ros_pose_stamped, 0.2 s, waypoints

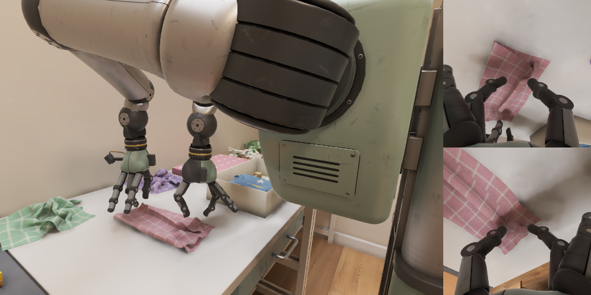R 369 -25 52, 1 4 -100, -64 -77 -3, 36, tips 0 -27 145, 23 103 129, 0 26 147, -23 100 131. L 546 19 55, -5 -4 -100, 37 -93 2, 36, tips 0 28 145, 23 -102 129, 0 -26 147, -23 -103 129. Base. Camera -17 461 352, 54 -82 -19, -83 -55 5
right_pose: {position: {x: 0.3693, y: -0.0247, z: 0.0517}, orientation: {x: -0.940, y: 0.340, z: 0.004, w: 0.018}}
right_gripper: {position: 0.0357}
right_thumb: {thumb_x: 0.0000, thumb_y: -0.0274, thumb_z: 0.1449}
right_index: {index_x: 0.0230, index_y: 0.1026, index_z: 0.1291}
right_middle: {middle_x: 0.0000, middle_y: 0.0260, middle_z: 0.1465}
right_ring: {ring_x: -0.0230, ring_y: 0.1004, ring_z: 0.1312}
left_pose: {position: {x: 0.5460, y: 0.0187, z: 0.0550}, orientation: {x: 0.982, y: 0.187, z: -0.028, w: 0.017}}
left_gripper: {position: 0.0357}
left_thumb: {thumb_x: 0.0000, thumb_y: 0.0275, thumb_z: 0.1448}
left_index: {index_x: 0.0230, index_y: -0.1023, index_z: 0.1291}
left_middle: {middle_x: 0.0000, middle_y: -0.0258, middle_z: 0.1466}
left_ring: {ring_x: -0.0230, ring_y: -0.1027, ring_z: 0.1288}
base: {forward: 0.0000, left: 0.0000, turn_left: 0.000}

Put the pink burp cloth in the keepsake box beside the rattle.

right_pose: {position: {x: 0.3756, y: -0.0266, z: 0.0539}, orientation: {x: -0.928, y: 0.372, z: 0.005, w: 0.024}}
right_gripper: {position: 0.0359}
right_thumb: {thumb_x: 0.0000, thumb_y: -0.0276, thumb_z: 0.1448}
right_index: {index_x: 0.0230, index_y: 0.1027, index_z: 0.1290}
right_middle: {middle_x: 0.0000, middle_y: 0.0259, middle_z: 0.1464}
right_ring: {ring_x: -0.0230, ring_y: 0.1034, ring_z: 0.1282}
left_pose: {position: {x: 0.5396, y: 0.0256, z: 0.0584}, orientation: {x: 0.971, y: 0.234, z: -0.035, w: 0.023}}
left_gripper: {position: 0.0362}
left_thumb: {thumb_x: 0.0000, thumb_y: 0.0277, thumb_z: 0.1447}
left_index: {index_x: 0.0230, index_y: -0.1026, index_z: 0.1289}
left_ring: {ring_x: -0.0230, ring_y: -0.1026, ring_z: 0.1289}
base: {forward: 0.0001, left: 0.0001, turn_left: 0.000}
